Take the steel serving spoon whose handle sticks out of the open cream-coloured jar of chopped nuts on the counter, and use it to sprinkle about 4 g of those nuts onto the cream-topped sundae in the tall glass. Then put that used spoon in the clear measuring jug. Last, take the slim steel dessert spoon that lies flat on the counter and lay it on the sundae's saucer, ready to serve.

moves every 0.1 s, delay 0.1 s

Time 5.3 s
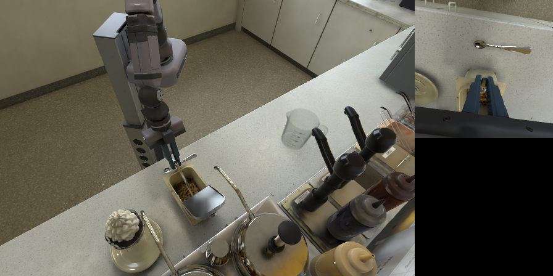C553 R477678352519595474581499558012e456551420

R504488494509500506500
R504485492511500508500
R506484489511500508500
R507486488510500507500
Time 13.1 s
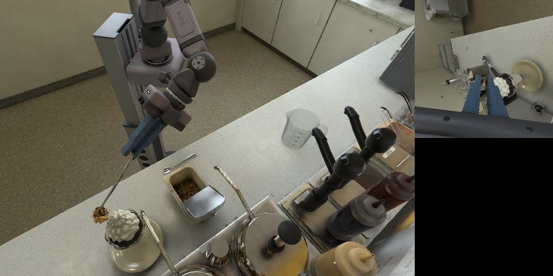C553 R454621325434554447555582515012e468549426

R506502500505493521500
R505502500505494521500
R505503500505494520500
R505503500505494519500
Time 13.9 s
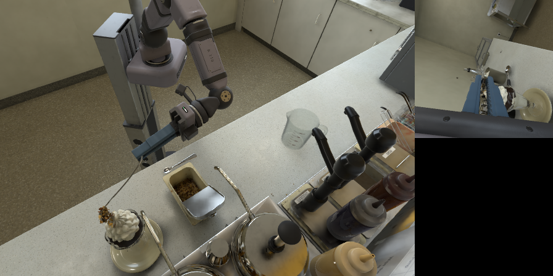C553 R459623326423516438495595531012e480559418

R503502501504495516500
R502502501503495516500
R502502501503495515500
R503503501503496515500
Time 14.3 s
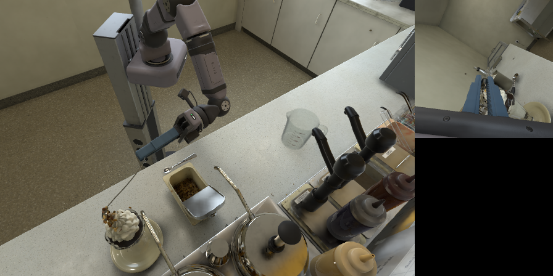C553 R460624326427500432470589533012e483564415

R502502502503496514500
R501502502503496514500
R500502501503496513500
R501503501503496513500
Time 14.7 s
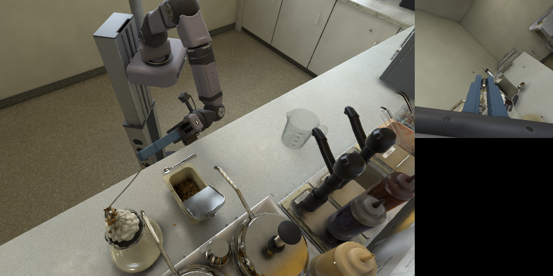C553 R461625327432488427449579534012e485568413

R501502502503496513500
R500502502503496514500
R499502502503497513500
R499503502503497513500
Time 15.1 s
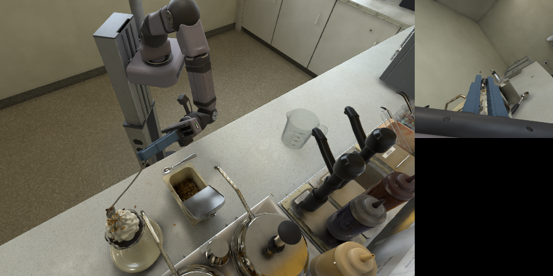C553 R461626328441478422432566533012e485571410

R499502502503496514500
R499501502503496513500
R498501502503496512500
R498501501502497511500
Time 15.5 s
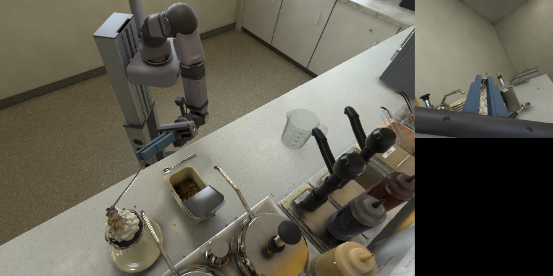C553 R460627329451471418419550531012e484574407

R499501501502497510500
R500501501502498508500
R499499501501499505500
R499497501500499503500
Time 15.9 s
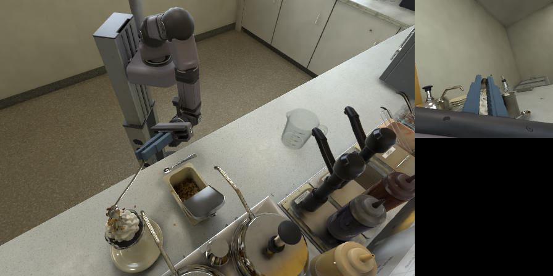C553 R460627329458467416412537529012e482576404

R500495501500499502500
R500494501
R500494500
hold
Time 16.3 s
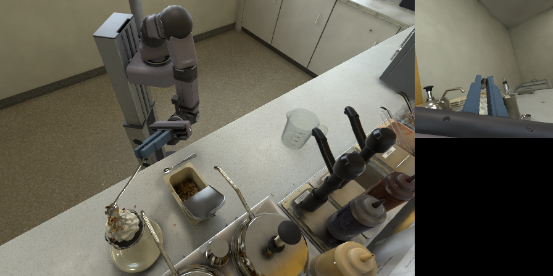C553 R460625329460466415411535528012e480575404

R500499500
hold
hold
hold
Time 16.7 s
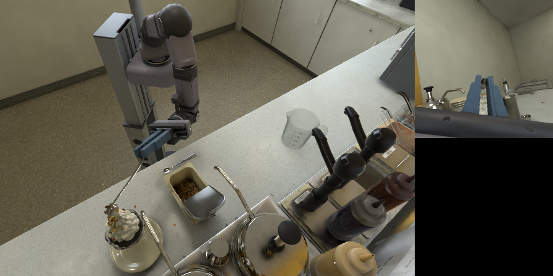C553 R460625329460466415411535528012e480574405

hold
R501490500
R504479502501501501500
R516473509505505505500
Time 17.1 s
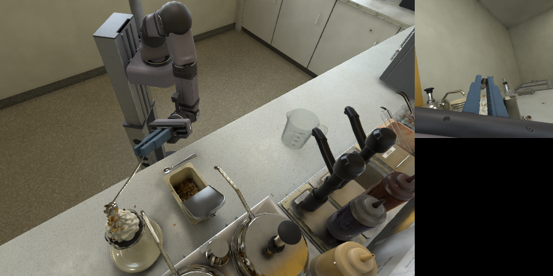C553 R460622329460466415411535528012e480573406

R530473517508508510500
R543480524512510512500
R550489528515511512500
R553494530517510510500
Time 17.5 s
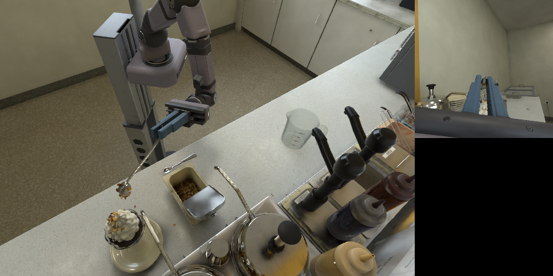C553 R474612338454472416411516543012e485562419

R553497531518507508500
R553500531519504506500
R553500532520501505500
R553501531521497503500
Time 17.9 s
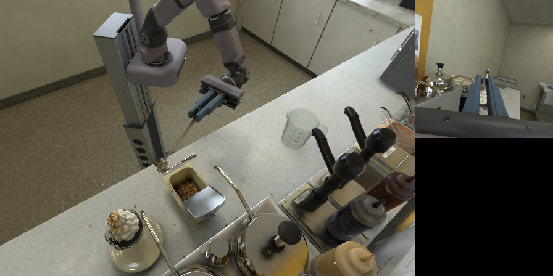C553 R498611353449489415415492552012e494558434

R554501531521494500500
R557501530520491498500
R559501529519488496500
R559501527518485495500
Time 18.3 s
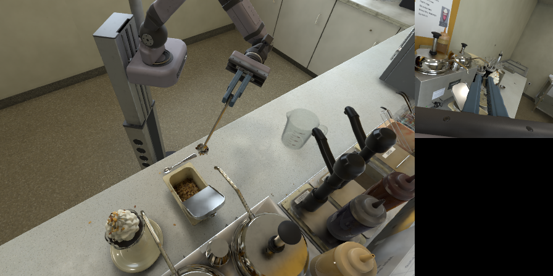C553 R522611368458515411411477538012e494553447

R560501527517483493500
R560500528516481493500
R561500529515480493500
R562500529514479493500
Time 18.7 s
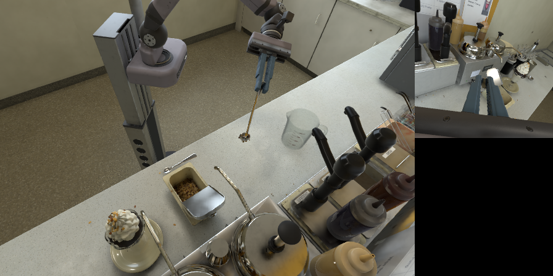C553 R548612381484541410403479508012e491550455

R563499530513478493500
R562499531511477493500
R561501532510477493500
R559505531509477494500
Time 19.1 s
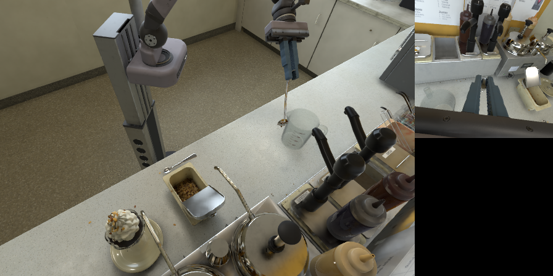C553 R574611396517557420404490472012e489548459

R553510528507479494500
R537515519504486496500
R520518510502492498500
R508512503
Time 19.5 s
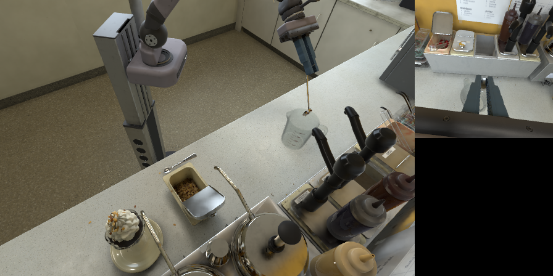C553 R593616408540563433414499449012e491549460

R501505500
hold
hold
hold
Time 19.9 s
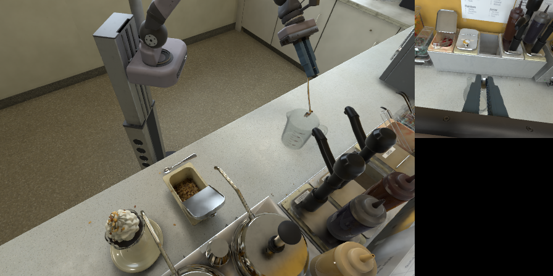C553 R594618409541563434415500447012e492550460

hold
R500500499
R500500499
hold
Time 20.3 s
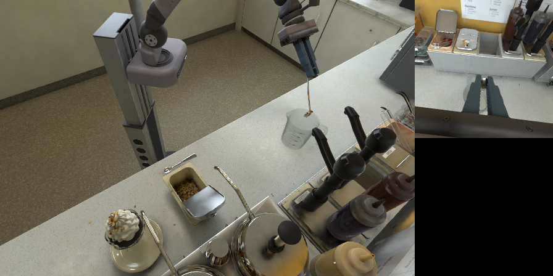C553 R594618409541563434415500447012e492550460

hold
hold
R500511500
R500524500
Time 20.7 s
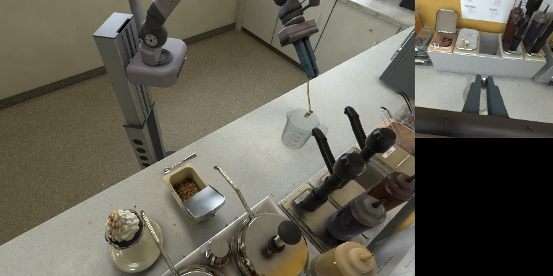C553 R595618409541563434415500447012e492550459

R500536499
R501543500
R500546500
R500545500500499499500
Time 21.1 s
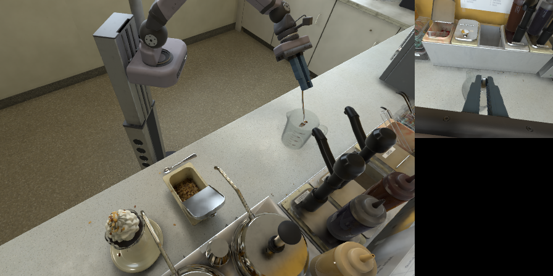C553 R594635408541563434415500447012e496553459

R501541500
R500536500500500500500
R500530500
R500523500
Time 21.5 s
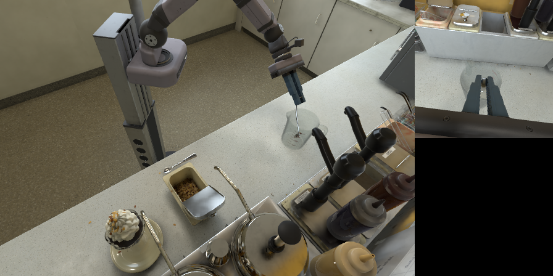C553 R594652408541563434415500447012e504559459

R500513500
hold
hold
hold
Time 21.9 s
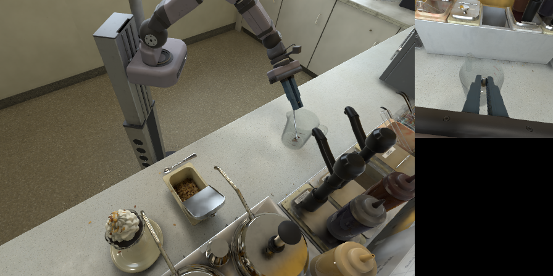C553 R594657408541563434415500447012e506563459

hold
hold
R500499501
hold
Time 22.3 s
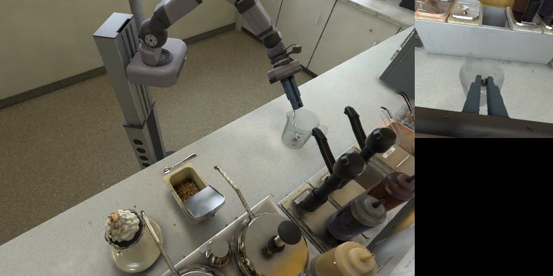C553 R594657408541563434415500447012e506562458

hold
hold
hold
hold
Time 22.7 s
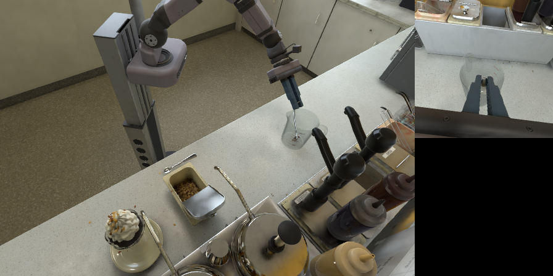C553 R594657409541563434415500447012e506562459

R500502500
R501504500
R501504500
R500504500
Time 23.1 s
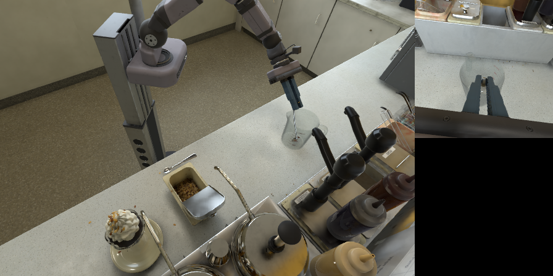C553 R595658409541563434415500447012e507563459

R500504500
R500504500
R500500500
hold
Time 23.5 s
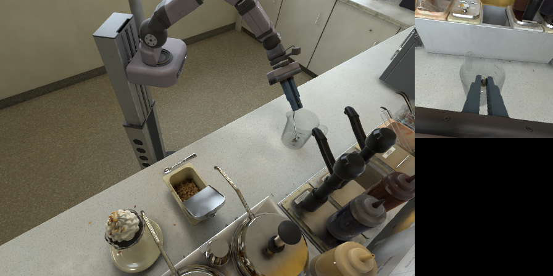C553 R595659409542562434415500447012e507564459

hold
hold
hold
hold
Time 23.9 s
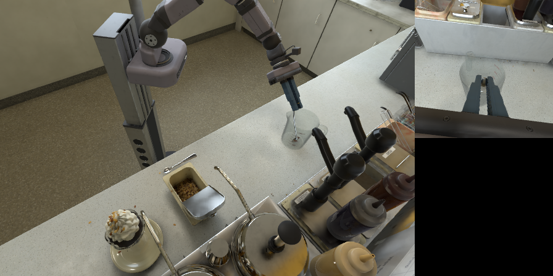C553 R595659409541563434415500447012e507563459

R500500500500500500522
hold
hold
hold
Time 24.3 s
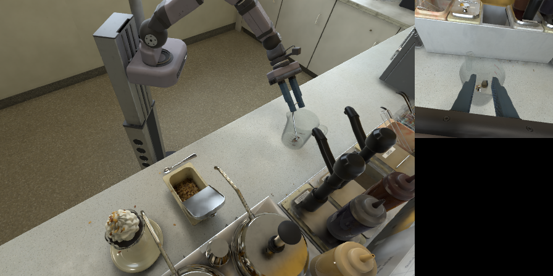C553 R595659409541563434415500447034e507563459

hold
hold
hold
hold
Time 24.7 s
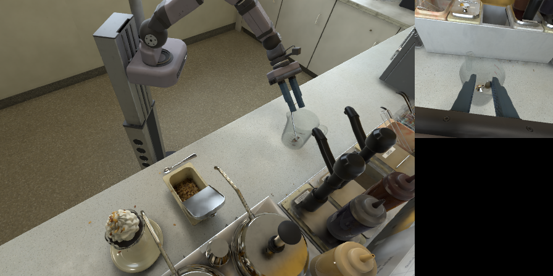C553 R595659409541563434415500447034e507563459

R496492507500500500503
R492483513500500500507
R488474517500501500500
R482471516501503500506
